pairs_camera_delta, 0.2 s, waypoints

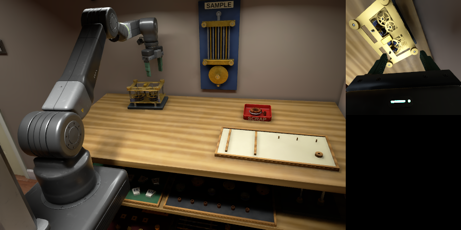R -93 -224 1313, 8 88 47, 61 -42 67, 80. Base. Camera 592, -8 -88 -47

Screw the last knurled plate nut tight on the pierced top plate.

position x=-40 y=-10 z=-31 rotation rx=-0.1 ry=+0.0 rz=+0.0 grip=+3
